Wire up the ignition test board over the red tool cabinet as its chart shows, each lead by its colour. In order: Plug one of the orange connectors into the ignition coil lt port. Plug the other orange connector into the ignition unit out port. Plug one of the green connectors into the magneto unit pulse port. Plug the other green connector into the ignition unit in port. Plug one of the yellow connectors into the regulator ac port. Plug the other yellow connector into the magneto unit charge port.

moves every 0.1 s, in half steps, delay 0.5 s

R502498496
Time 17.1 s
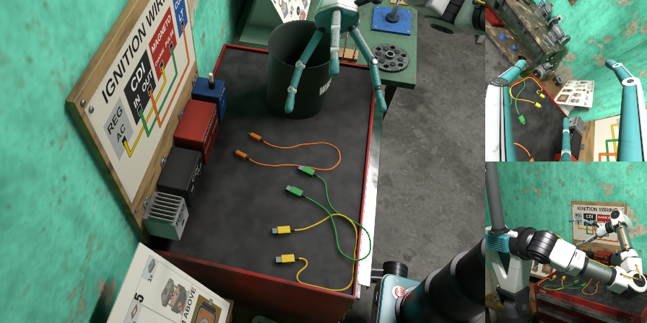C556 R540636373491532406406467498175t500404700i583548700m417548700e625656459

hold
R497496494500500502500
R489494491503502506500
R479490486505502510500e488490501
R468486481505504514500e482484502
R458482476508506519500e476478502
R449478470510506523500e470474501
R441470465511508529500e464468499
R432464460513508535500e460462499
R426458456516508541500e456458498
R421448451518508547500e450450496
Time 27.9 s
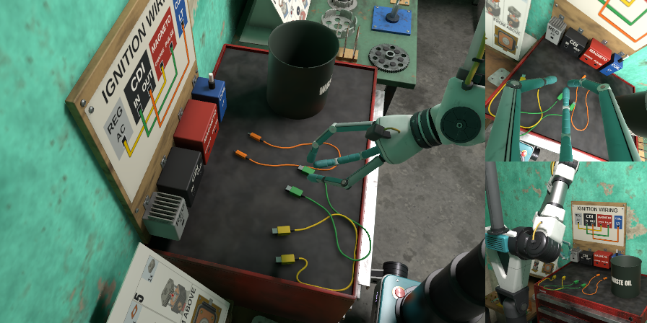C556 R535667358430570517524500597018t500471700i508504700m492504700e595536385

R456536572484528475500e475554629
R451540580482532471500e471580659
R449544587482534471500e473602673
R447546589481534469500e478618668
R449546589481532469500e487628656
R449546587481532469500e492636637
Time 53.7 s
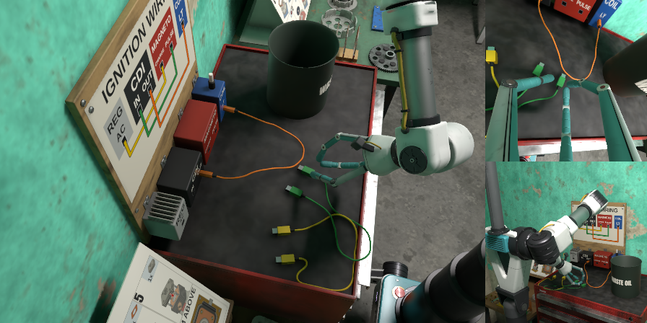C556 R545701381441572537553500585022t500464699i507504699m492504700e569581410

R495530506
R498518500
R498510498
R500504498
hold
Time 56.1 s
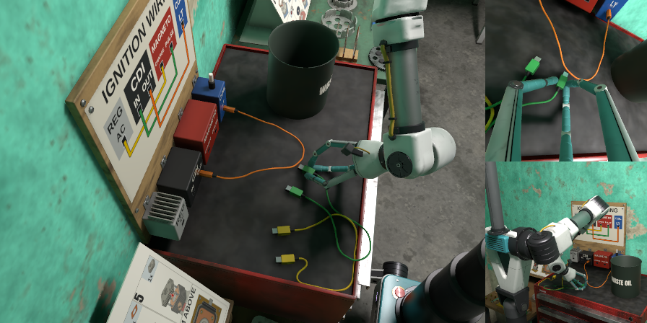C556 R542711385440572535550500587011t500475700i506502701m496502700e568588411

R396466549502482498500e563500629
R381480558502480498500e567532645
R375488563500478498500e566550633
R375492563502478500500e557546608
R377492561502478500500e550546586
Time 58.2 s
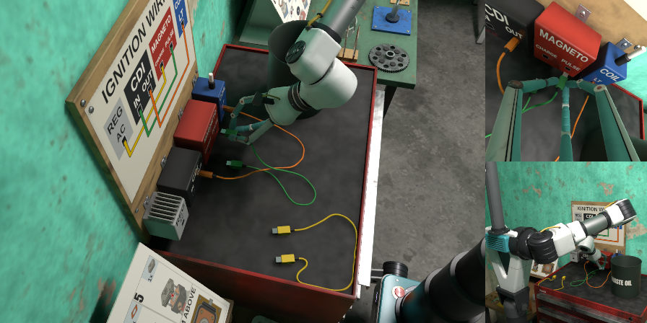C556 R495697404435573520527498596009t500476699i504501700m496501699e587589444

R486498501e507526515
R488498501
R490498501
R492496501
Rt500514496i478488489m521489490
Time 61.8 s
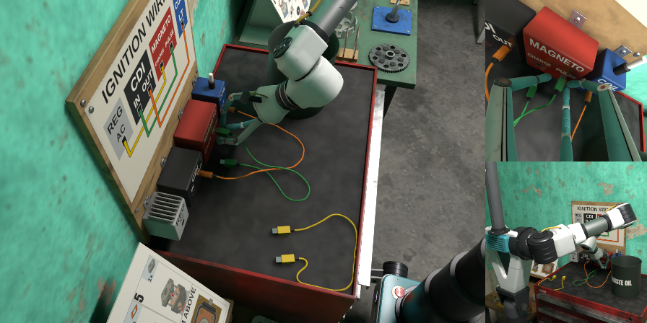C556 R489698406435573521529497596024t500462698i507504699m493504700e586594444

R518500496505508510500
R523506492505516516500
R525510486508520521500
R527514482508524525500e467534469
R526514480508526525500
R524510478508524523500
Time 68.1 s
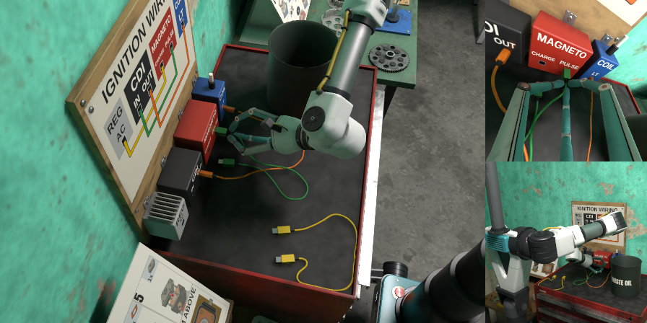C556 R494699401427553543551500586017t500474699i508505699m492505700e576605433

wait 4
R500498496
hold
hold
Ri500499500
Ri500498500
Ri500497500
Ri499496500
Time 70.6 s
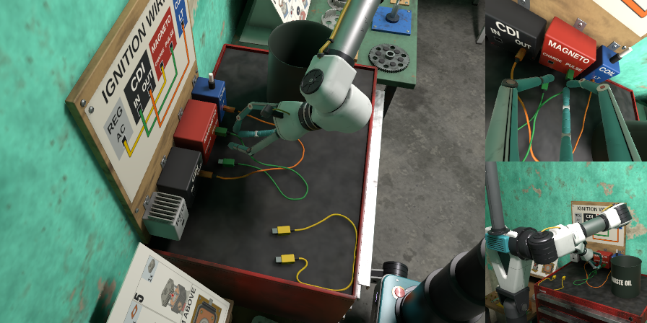C556 R497694397433569528535497593023t500464699i507504699m492505700e583593440

R493498485492482483500e502502504
R495498488495488488500
R497498492497492492500
hold
hold
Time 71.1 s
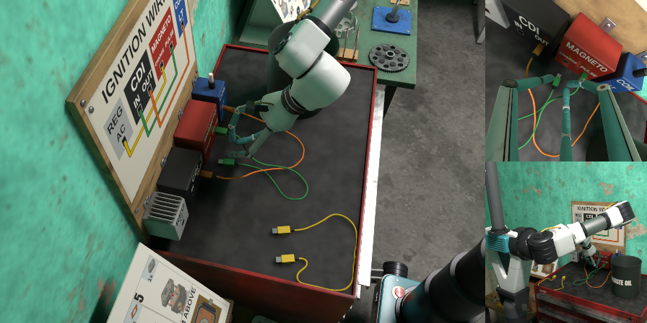C556 R495695392447584510516499599023t500464699i507504699m492505700e585591443

hold
hold
R500514500
R498532504
R495554510500498500500
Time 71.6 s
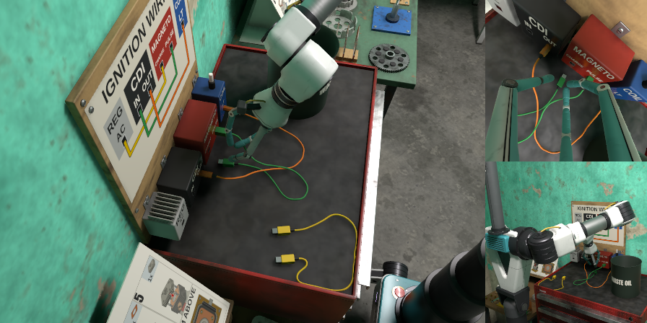C556 R494696390450586506511500599023t500464699i507504699m492505700e585591443

R493564513
R495564510
R497556506
R496542500
R498530498
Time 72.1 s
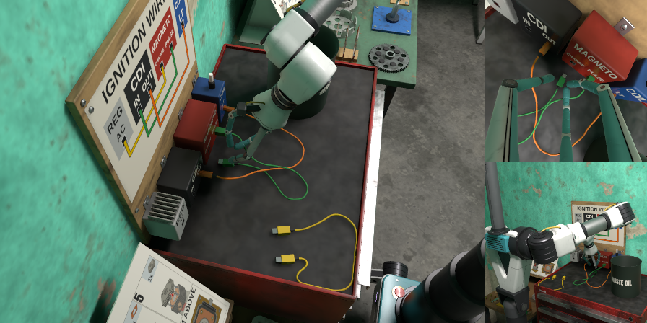C556 R494700391450587506511500599023t500464699i507504699m492505700e585594443

R498516498
R500510498
hold
Rm497500500
Rm495500501
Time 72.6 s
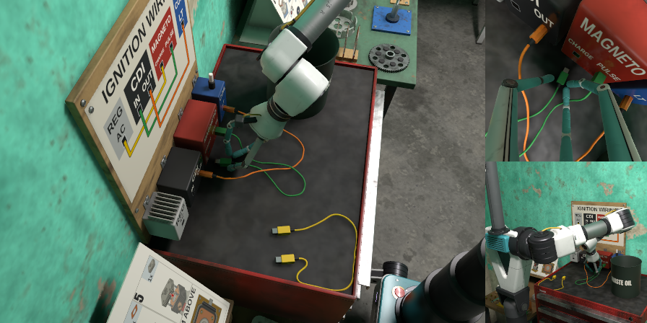C556 R493710393450587505510500599022t500464699i507504699m493505700e583600442

Rm493501502
Rm491501503
Rm489502504
R496498496m488502505
R486498497m487502505
R480500498m486502505
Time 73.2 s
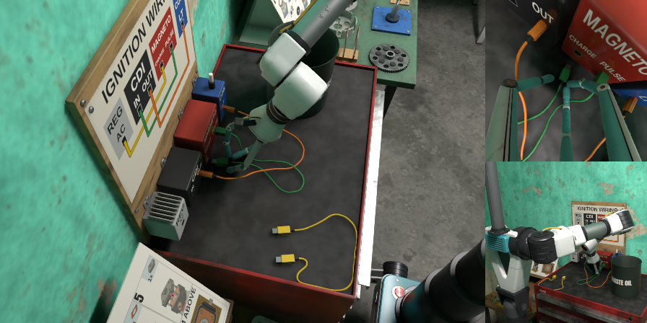C556 R492712393450586505510500599021t500464699i507504699m494504699e583601442

R480504498m488502504
R484508499m492503503
R490510499m495505502
Rm498506501
R496508500m499506501
Rm499506501
Rm498506502
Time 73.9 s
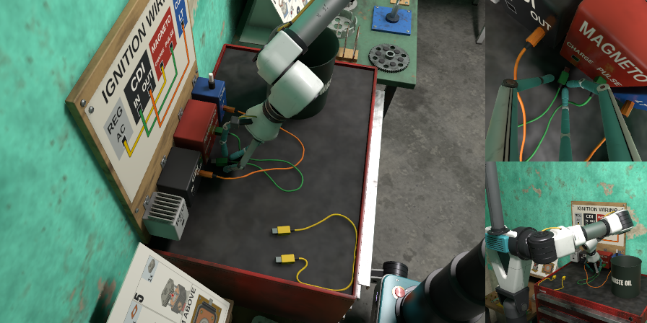C556 R490711393450587505510500599024t500464699i507504699m489503701e582602441

Rm496505503
Rm494503503
Rm492500504
R496500500m490498504
R492500503m488497504
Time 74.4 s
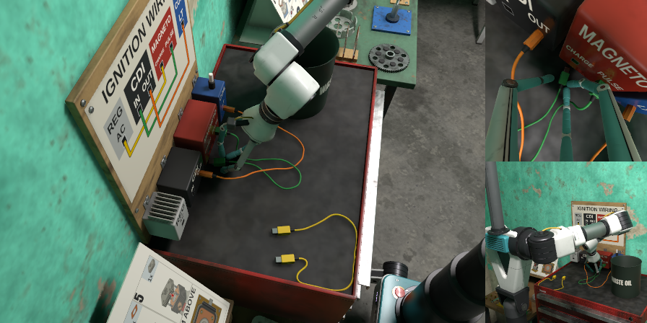C556 R489712393450587505510500599022t500464699i507504699m494506699e581603440

R490502503m487497503
R492506501m488498502
R494508499m490500502
Rm492504502
Rm494507502e496500494
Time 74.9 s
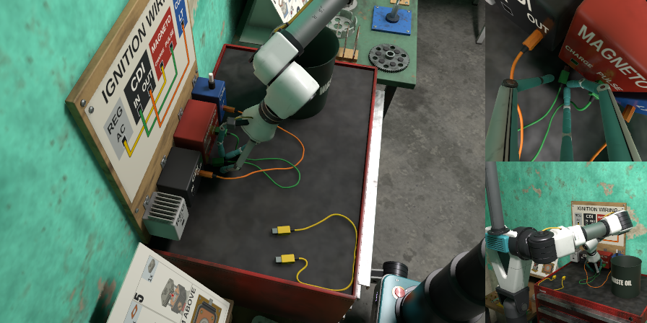C556 R488711394450586505510500599022t500464699i507504699m492504700e581602440

Rm496510503
Rm498512504
R500506500m498513505
Rm496512505
Rm492507505
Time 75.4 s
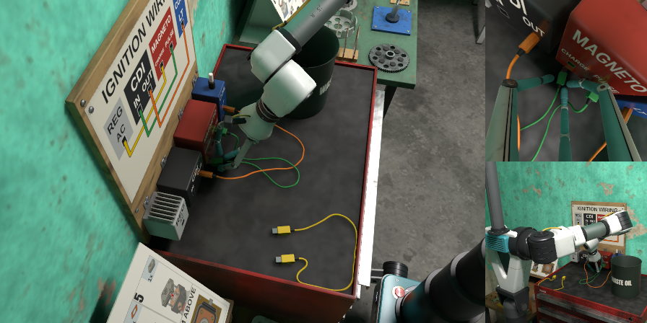C556 R487711394450586505510500599023t500464699i507504699m490501699e581603440

Rm488501505
Rm483496504
Rm480492503
Rt500503500i498499500m503493499
Rt500505500i496498500
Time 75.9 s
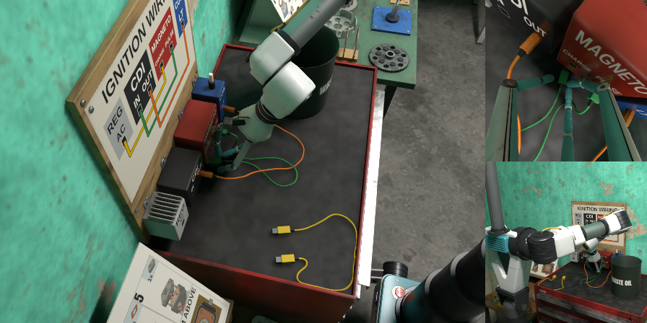C556 R487712393450586505510500599023t500464699i507504699m497509700e580602439

hold
Rt500505500i494498500m503497500
Rt500505500i493498499m503497500
Rt500505500
Rt500505500i491498498
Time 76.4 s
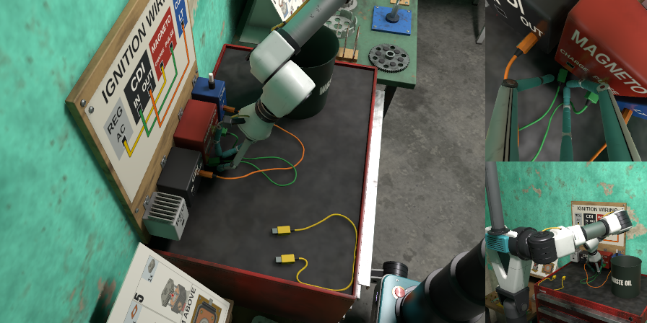C556 R487712394450586505510500599018t500466699i507503699m496503699e580602439

Rt500505500m503498500
Rt500505500
R509498493t500503499m504497498
R521494488t500507498i485494494m510494496
R537492483t500511497i480491491m515491493
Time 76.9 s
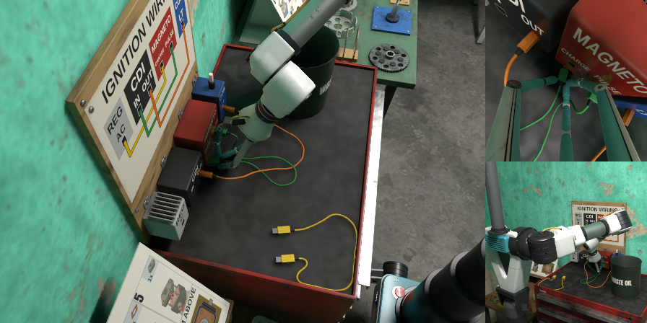C556 R487712394450586505510500599011t500473699i507501701m499501700e581602440

R551492482i480490491
R553496481t500505499i482492493
R545500486t500501500i487495495m511499497
R529500489i488496496m509500497
R517498492t500501500
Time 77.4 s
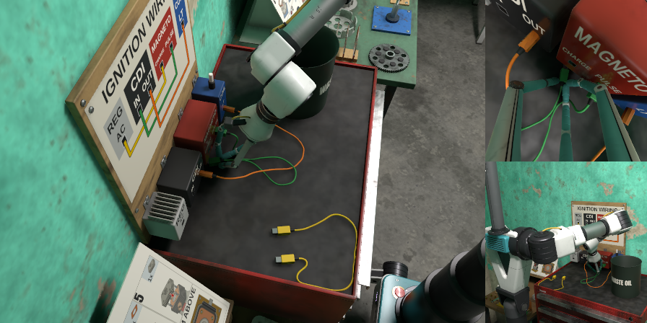C556 R488712393450587505510500599007t500480698i506501701m499497699e581601440

hold
R506498496
hold
hold
R515498493500500504500
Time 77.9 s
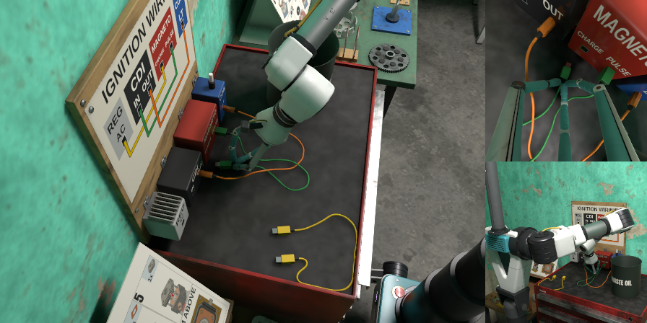C556 R496712391450586505510500599006t500481698i505501701m498496699e583600442

R527500490501498510500
R541500484501498516500
R547500484502498518500
R541500484501498516500
R531500485501498512500
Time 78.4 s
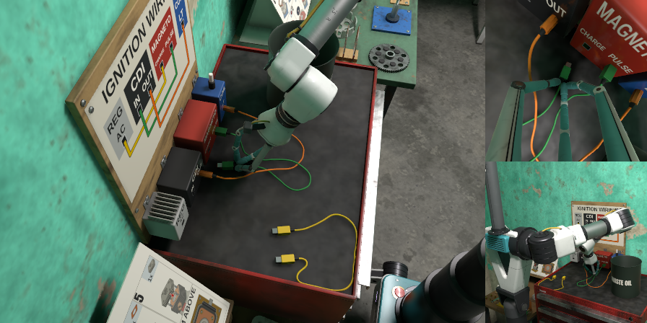C556 R497712390450586505510500599007t500480699i501504701m500495698e583600442

R519498490
R509498493
hold
hold
Rt500495500i504499500m499506500
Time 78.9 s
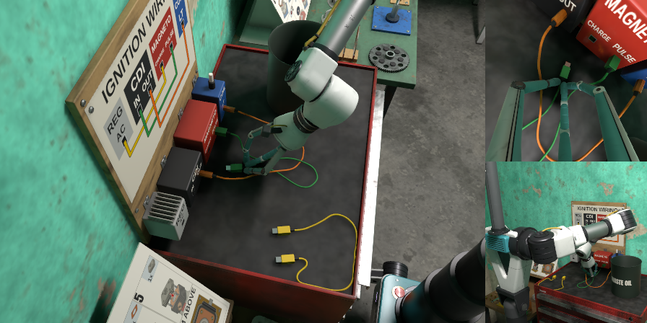C556 R504712388442581505509500600007t500480699i501504701m501494698e586601446

Rt500496500
R502498498t500496499i504499499
Rt500495500i504499499m497505501
Rt500493500i504499499m496505501
Rt500492501i501499499m496504501
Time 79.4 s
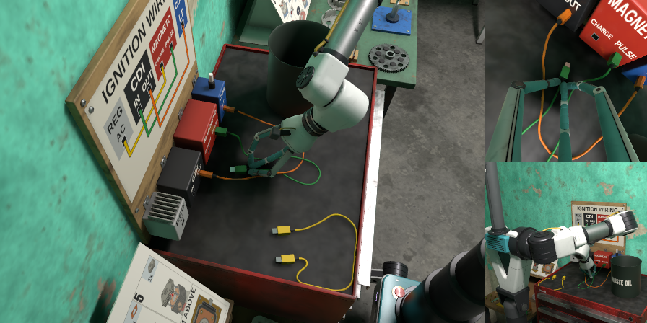C556 R505712388440580505508500600009t500478699i502505701m501495697e586601446

Rt500493501m495504501
Rt500495501m495503501
hold
Rm494504502
Rm493504503
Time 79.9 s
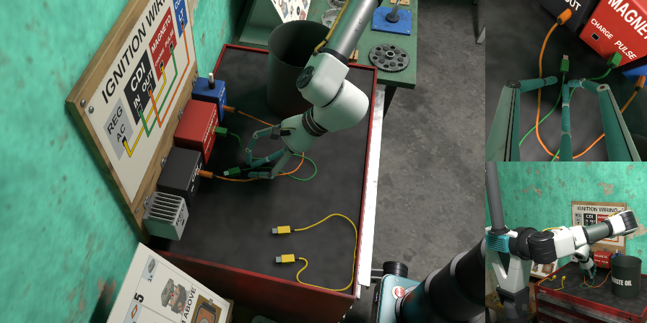C556 R505712388440580505508500600017t500469699i509505700m497501698e586601446

hold
hold
Rm493503502
R500494498502496500500e500490498
R494480499502490500500
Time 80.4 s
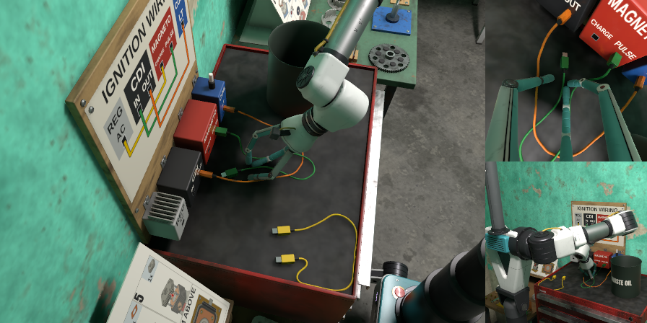C556 R505711388440580505508500600022t500465700i508505700m494504699e586601446

R486474499500482500500m493502502
R476474500500472500500m496501501
R468484501500464500500m503499499
R462492499500460500500m505498499e515496515
R458494500500460502500e516514519
R458496500500460502500m503499499e516528521
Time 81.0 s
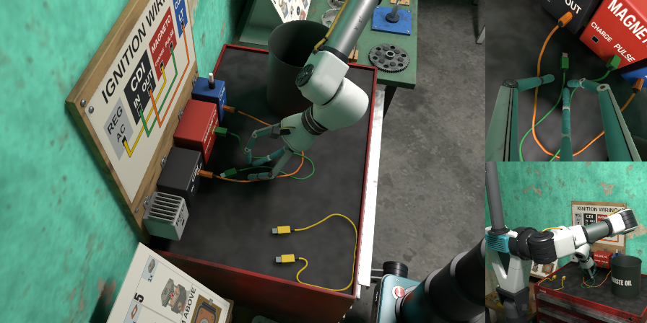C556 R504710387440580503504500600026t500465700i508505700m488506701e587599446

R462500499500466502500e511532517
R470508499500472502500e505530510
R480516496e498520500
R490518495
R497518494
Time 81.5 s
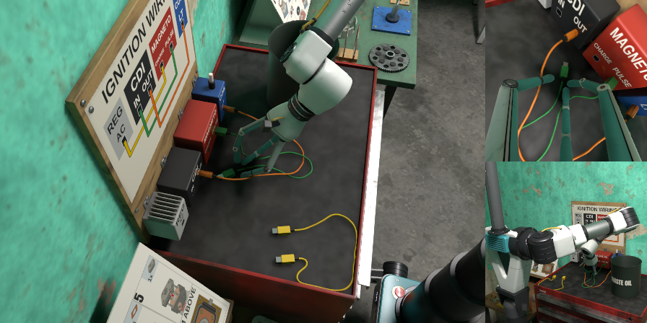C556 R497708387442580488479500598023t500465700i508505700m492504700e589598449

R500510496500498500500
R502508496
hold
Rm498499501
Rm496498502
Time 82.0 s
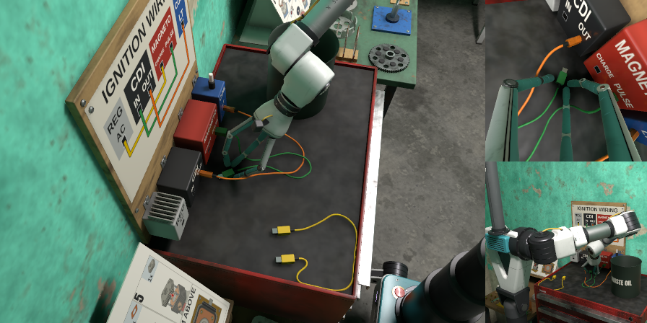C556 R493711386443580481467500594023t500465700i508505700m493505699e589602449

Rm494497502
Rm492498502
R502500496m491498502
R497498494500496500500
R493494493500492500500m492499501e507520509
R485496491500488500500e507528509
R481498492498486500500e505540510
R483504491498488500500m498499500e504532506
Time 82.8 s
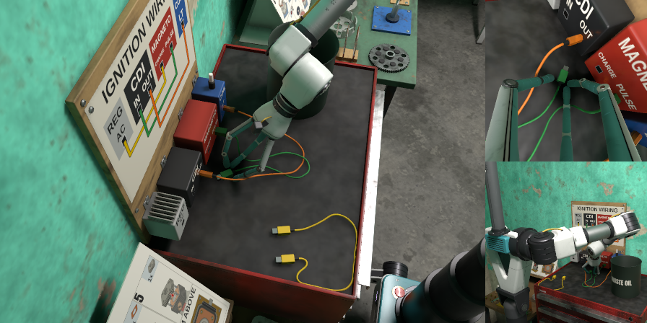C556 R492711386443580480466499594022t500465700i508505700m494504700e589602449

R489506493m501500500e500530504
R496508494500496500500m504501501
R498506496m505502501
Rm504502501
Rm500502501
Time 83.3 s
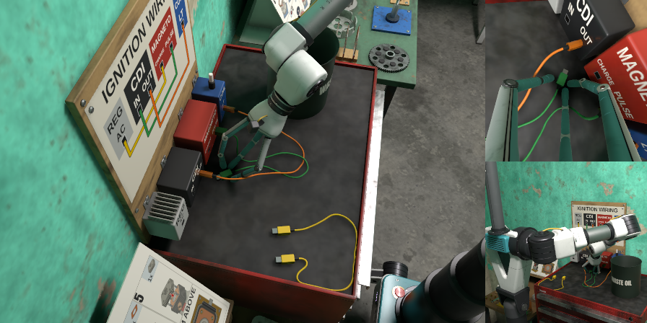C556 R489711385445580475459500591024t500465700i508505700m490503699e589606450

Rm495502501
Rm494499500
Rm493497500
Rm493497500
R506492496m492498501
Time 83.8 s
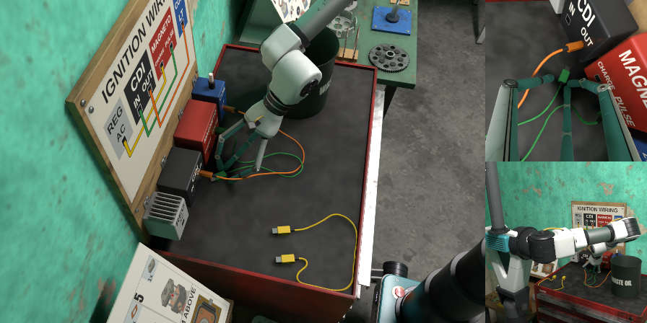C556 R489712385446580475458500591021t500465700i508505700m497505699e589608450

R506478496m491499502
R508460497
R508446499m497501502
R508444499m503501500
R508456499m505501500
R506470497m505501499
R504482498
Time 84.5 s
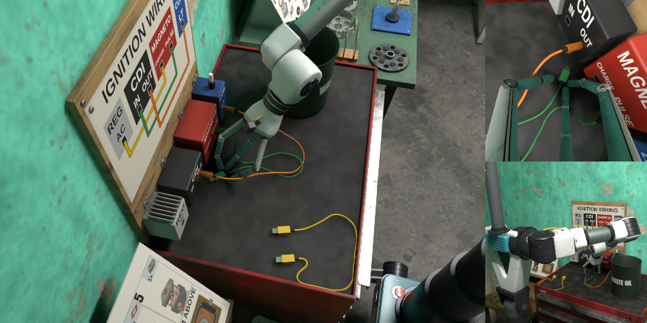C556 R489710385446580475458500591025t500465700i508505700m489503699e590607450

hold
hold
R502496498
hold
hold
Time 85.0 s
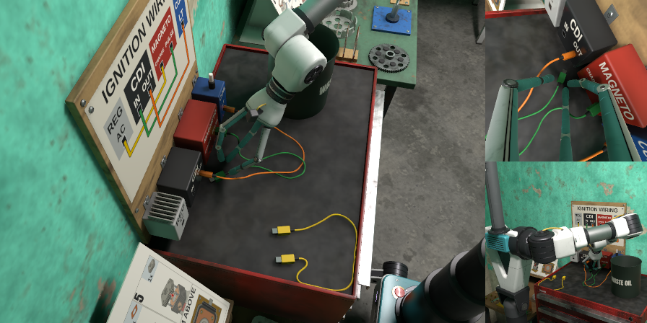C556 R490702385446580475458500591023t500465700i508505700m492505700e592603452

hold
R491514493502504498500
R481528490502506496500
R477544486504508496500
R477548488502508496500
R485540489502506498500e476516476
R493530493e483518483
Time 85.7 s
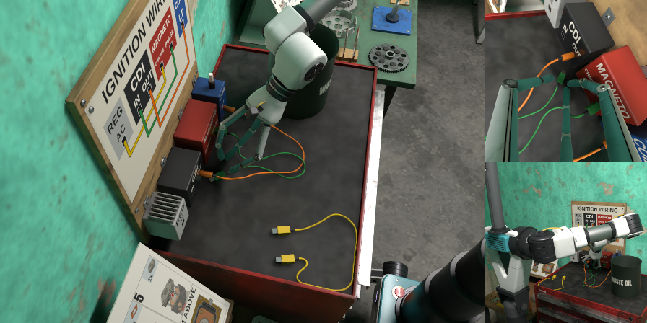C556 R490701386446580475459500591023t500465700i508505700m492505700e592603452

R497518494
R499510494
hold
hold
Rm498499501
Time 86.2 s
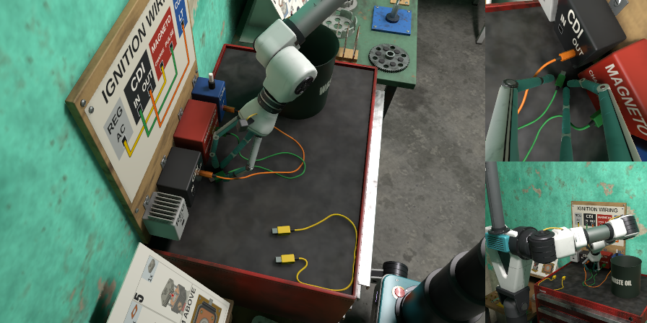C556 R486710384447582478462500593023t500465700i508505700m492505700e586606446

Rm497499501
Rm495499502
Rm494499502
Rt500505500i494497500m503497501
Rm504497500
Rt500505500i494497499m504497500
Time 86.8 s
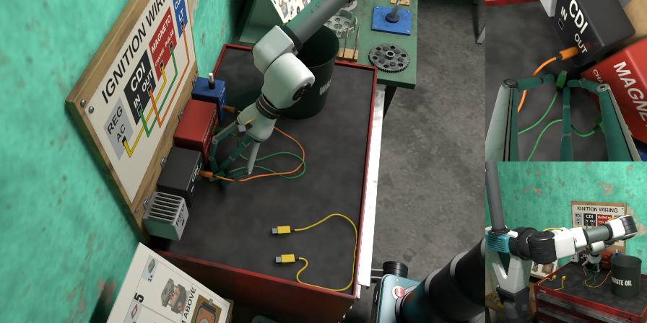C556 R485711384447582479463500593022t500465700i508505700m494504699e585607446

Rt500505500i493496499m505497500
Rt500505500m505497500
Rt500505500
Rt500502499i493498497m504499498
Rt500505498i488495494m510496495
R504498498t500510497i482492491m515492492
R516490495t500513497i478490490m519490491
